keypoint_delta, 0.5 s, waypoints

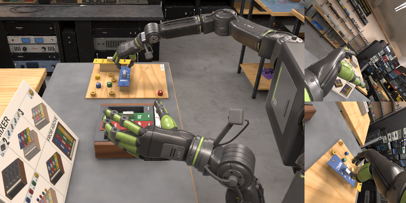R -114 650 1269, -11 92 38, -99 -8 -11, 30, tips 15 24 124, 24 69 126, 6 69 125, -10 40 66, -21 39 59. L -29 363 514, -53 -9 84, 83 13 54, 96, tips 15 12 123, 21 -106 124, 4 -106 125, -13 -107 122, -28 -104 102. Base. Camera 782, 1 55 83, 100 -2 0

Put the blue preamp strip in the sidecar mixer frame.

R485511508531486519521494529t500500500r500500500l500500500 L500501499500499501500499501 B500500500
